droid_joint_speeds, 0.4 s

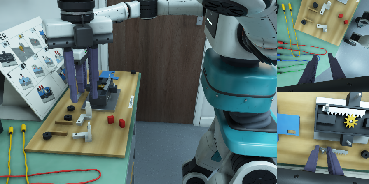R joints 87 9 -94 52 -90 84 -136, 589 -75 35, 0 0 -100, 0 100 0, 24. L joints 132 53 -124 100 -66 88 -17, 451 301 210, 0 0 -100, -84 -54 0, 34. Torso joints 372. Base. Camera 278 780 469, 9 -89 -45, -99 -11 3

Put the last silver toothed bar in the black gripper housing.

[0.00, 0.00, 0.00, 0.00, 0.00, 0.00, 0.00, 1.00, 0.00, 0.00, 0.00, 0.00, 0.00, 0.00, 0.00, 0.73, 0.000, 0.000, 0.000, 0.000]
